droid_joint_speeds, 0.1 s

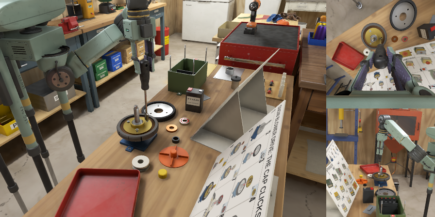R joints -42 116 57 95 59 113 153, 632 -105 285, 4 -4 -100, 66 75 -1, 31. Torso joints 611. Base. Camera 856 -794 570, -20 83 -53, 98 22 -2

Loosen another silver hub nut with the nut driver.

[-0.15, 0.40, 0.29, 0.00, -0.21, -0.26, -2.03, 0.82, 0.001, 0.000, 0.000, 0.00]
